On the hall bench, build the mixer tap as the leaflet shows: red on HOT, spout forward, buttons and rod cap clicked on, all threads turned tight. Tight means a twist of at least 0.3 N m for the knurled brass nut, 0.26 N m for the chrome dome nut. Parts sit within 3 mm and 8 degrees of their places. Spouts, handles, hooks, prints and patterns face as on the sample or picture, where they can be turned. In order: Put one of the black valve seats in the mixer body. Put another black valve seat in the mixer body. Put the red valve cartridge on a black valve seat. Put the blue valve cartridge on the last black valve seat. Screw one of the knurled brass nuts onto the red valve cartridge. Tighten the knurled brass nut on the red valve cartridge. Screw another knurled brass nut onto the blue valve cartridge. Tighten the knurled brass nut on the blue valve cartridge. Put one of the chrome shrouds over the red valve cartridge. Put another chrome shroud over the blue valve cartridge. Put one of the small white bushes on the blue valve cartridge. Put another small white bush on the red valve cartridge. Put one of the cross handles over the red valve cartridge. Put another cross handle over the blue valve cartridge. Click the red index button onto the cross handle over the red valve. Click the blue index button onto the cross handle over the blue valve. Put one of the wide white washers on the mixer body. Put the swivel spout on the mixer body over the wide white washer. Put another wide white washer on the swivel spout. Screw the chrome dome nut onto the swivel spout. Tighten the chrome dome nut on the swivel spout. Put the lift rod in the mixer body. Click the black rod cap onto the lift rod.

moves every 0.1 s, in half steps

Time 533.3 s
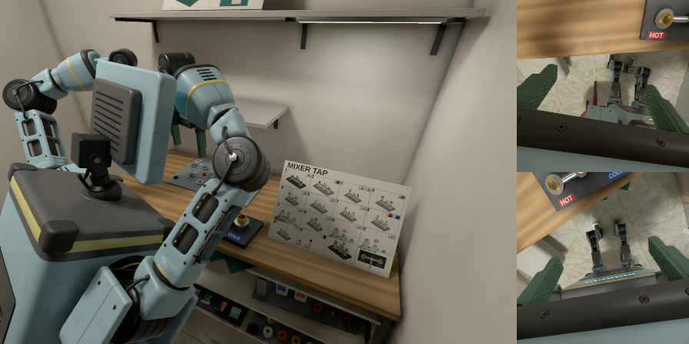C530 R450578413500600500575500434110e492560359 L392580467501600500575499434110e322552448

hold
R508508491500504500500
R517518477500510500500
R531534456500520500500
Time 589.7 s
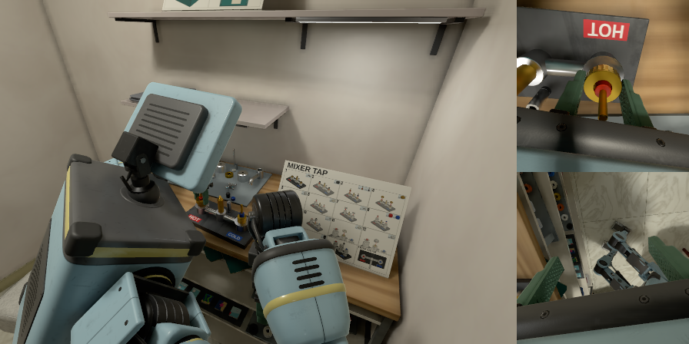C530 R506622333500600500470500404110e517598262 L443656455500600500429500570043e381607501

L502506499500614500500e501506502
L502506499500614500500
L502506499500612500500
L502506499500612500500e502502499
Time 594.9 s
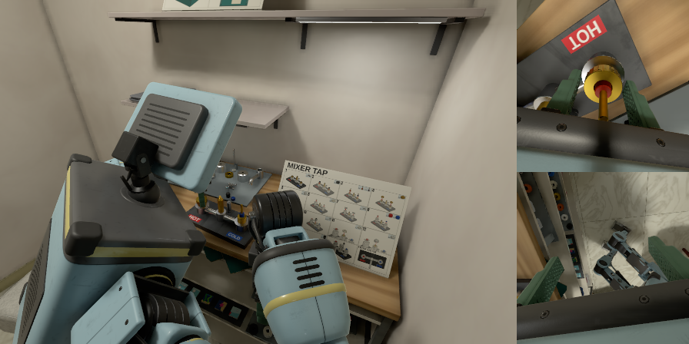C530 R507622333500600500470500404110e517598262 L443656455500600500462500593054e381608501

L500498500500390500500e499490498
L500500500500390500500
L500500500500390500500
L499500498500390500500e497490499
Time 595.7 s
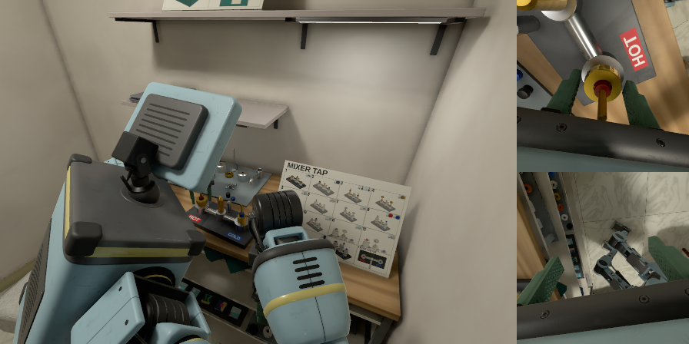C530 R507622333500600500470500404110e517598262 L443656455500600501408501461054e381606501

L500500500500458500500
L500500500500484500500
hold
L500500500500500500483
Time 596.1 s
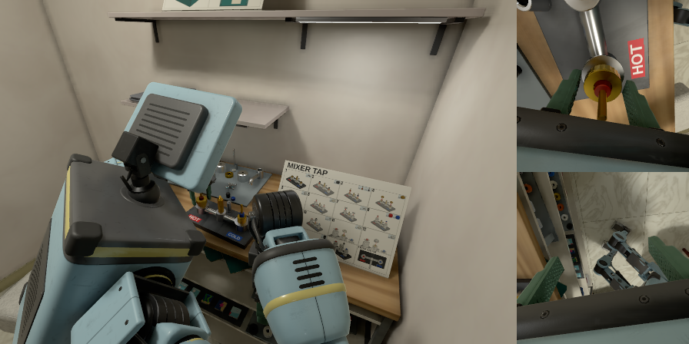C530 R507622333500600500470500404110e517598262 L443656455500600501418501443054e381606501

hold
hold
hold
L500500500500506500500
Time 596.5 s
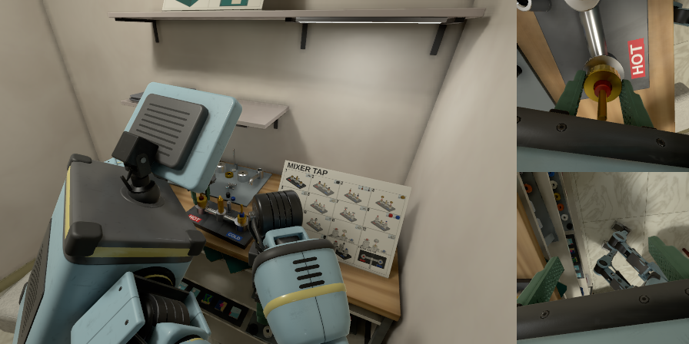C530 R507622333500600500470500404110e517598262 L443656455500600501418501443044e381606501

L500500500500530500492
L500500500500558500500e502500499
L500500500500584500500
L500500500500602500500e502502499
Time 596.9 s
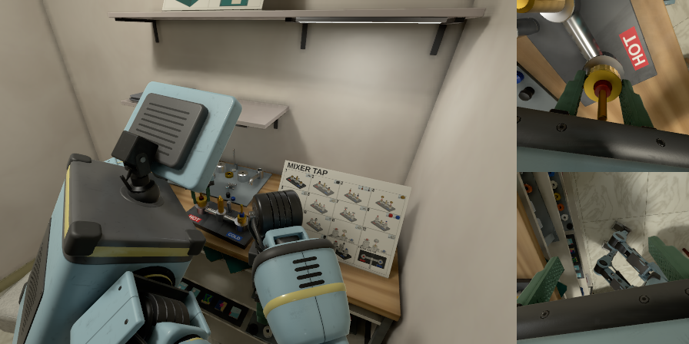C530 R507622333500600500470500404110e517597262 L443656455501600501402501479044e381606501

L500500500500610500500
L500500500500612500500
L500500500500610500500e502502499
L500500500500610500500
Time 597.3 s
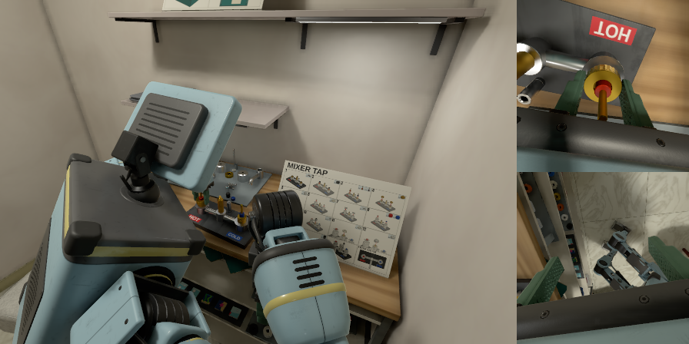C530 R507622333500600500470500404110e517597262 L443656455501600500413500548044e381607501

L500500500501612502500
L500500500501612502500
L500500500501610502500e504498499
L500500500501610502500
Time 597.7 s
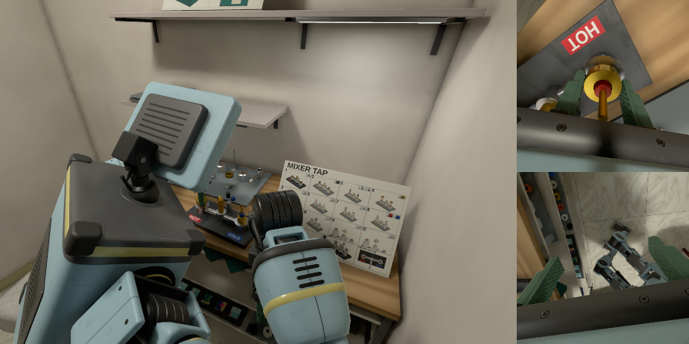C530 R507622333500600500470500404110e517598262 L443656455500600500476500597044e381608501

L500500500503612501500
L500500500502612499500
L500500500502610499500e506504498
L500500500502610499500
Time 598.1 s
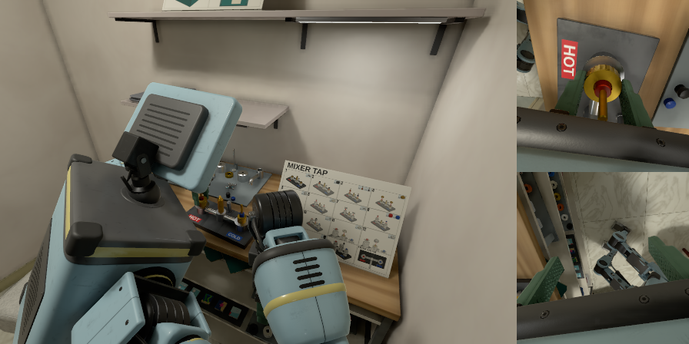C530 R507622333500600500470500404110e517598262 L443656455500600500554500584044e382610501

L502500499502612499500
L500500500502612499500e503502501
L500500500502610499500
L500500500502610499500
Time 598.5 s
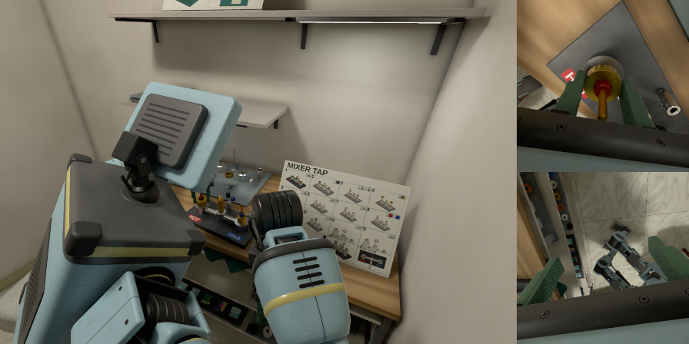C530 R507622333500600500470500404110e517597262 L443656455499600500600501507044e382611501

L500500500502612499500e501500502
L500500500502612499500
L500500500500610500500
L500500500500610500500
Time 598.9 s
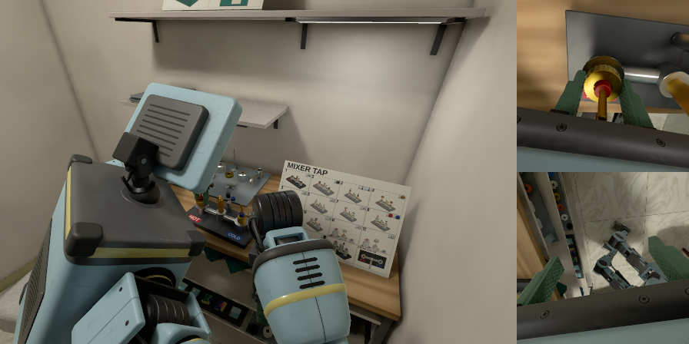C530 R507622333500600500470500404110e517598263 L443656455500600501573501432044e383612501

L500500500500612500500e500504500
L500500500500612500500
L500500500500610500500
L500500500500608500500e500504500
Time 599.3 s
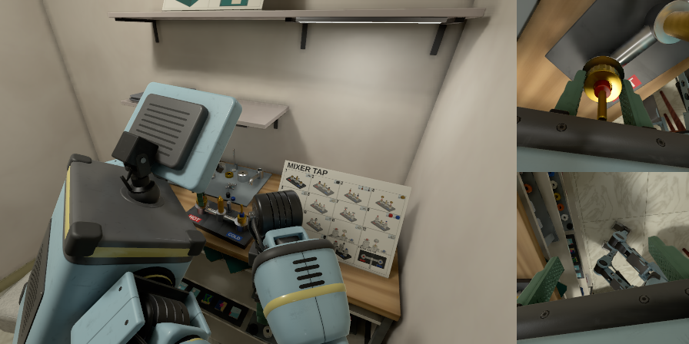C530 R507622333500600500470500404110e517598262 L443656455500600501510501401044e383613501

L500500500500594500500
L500500500500574500500
L500500500500544500500
hold
